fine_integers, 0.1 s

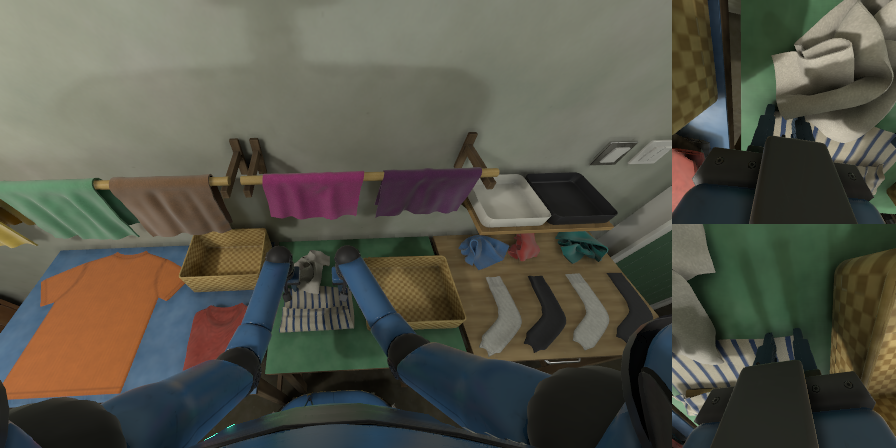R 515 -60 796, 5 0 -100, 0 -100 0, 27. L 522 144 796, 4 0 -100, -1 -100 0, 27. Base. Head -3 52. Camera 106 -4 1684, 62 -3 -78, -5 -100 0
51486,-5969,79577,31385,72,833,2677,52214,14425,79566,-31400,133,-706,2677,0,0,0,-526,8998

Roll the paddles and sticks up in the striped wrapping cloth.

51500,-5972,79472,31386,71,836,2677,52231,14426,79233,-31399,133,-704,2677,-7,-1,-1,-532,8999
